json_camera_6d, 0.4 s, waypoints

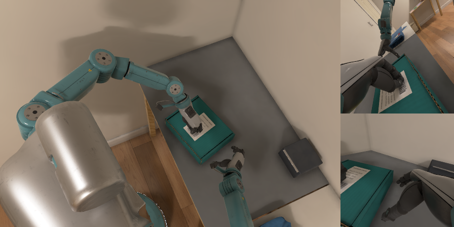R 222 175 1252, -33 -6 94, 81 -52 25, 90, tips 15 -5 124, 21 100 126, 4 99 126. L 93 70 1274, 10 52 85, -69 -58 44, 0, tips 14 -45 122, 23 -50 125, 4 -48 124. Base. Camera 1254, 0 -43 -90
{"right": {"position": [0.222, 0.175, 1.252], "rotation": [-0.477, -0.849, -0.227, 0.813, -0.524, 0.253], "gripper": 0.090, "thumb": [0.015, -0.005, 0.124], "index": [0.021, 0.100, 0.126], "middle": [0.004, 0.099, 0.126]}, "left": {"position": [0.093, 0.070, 1.274], "rotation": [-0.721, 0.625, -0.298, -0.685, -0.581, 0.440], "gripper": 0.000, "thumb": [0.014, -0.045, 0.122], "index": [0.023, -0.050, 0.125], "middle": [0.004, -0.048, 0.124]}, "base": [0.000, 0.000, 0.000]}

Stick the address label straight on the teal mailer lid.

{"right": {"position": [0.222, 0.175, 1.252], "rotation": [-0.478, -0.851, -0.217, 0.819, -0.521, 0.240], "gripper": 0.089, "thumb": [0.015, -0.005, 0.125], "index": [0.021, 0.099, 0.126], "middle": [0.004, 0.099, 0.126]}, "left": {"position": [0.093, 0.067, 1.268], "rotation": [-0.721, 0.625, -0.300, -0.686, -0.581, 0.438], "gripper": 0.035, "thumb": [0.015, -0.019, 0.125], "index": [0.022, -0.073, 0.126], "middle": [0.004, -0.070, 0.125]}, "base": [0.000, 0.000, 0.001]}
